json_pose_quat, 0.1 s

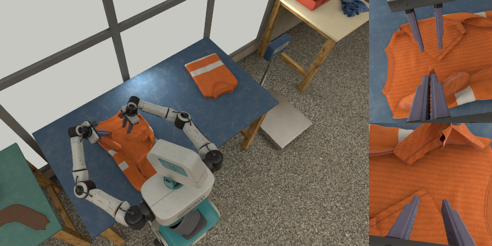R 609 -10 61, 4 33 -94, 100 1 5, 44. L 611 114 139, 8 -55 -83, -100 -1 -8, 3. Base. Camera -280 251 1684, 38 -32 -87, -60 -80 3
{"right": {"position": [0.609, -0.010, 0.061], "rotation": [0.100, -0.690, -0.704, -0.135], "gripper": 0.044}, "left": {"position": [0.611, 0.114, 0.139], "rotation": [0.174, 0.672, -0.681, 0.232], "gripper": 0.003}, "base": [0.000, 0.000, 0.000]}

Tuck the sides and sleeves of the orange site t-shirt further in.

{"right": {"position": [0.609, -0.004, 0.048], "rotation": [0.102, -0.692, -0.704, -0.123]}, "left": {"position": [0.611, 0.118, 0.144], "rotation": [0.186, 0.669, -0.679, 0.237], "gripper": 0.000}}
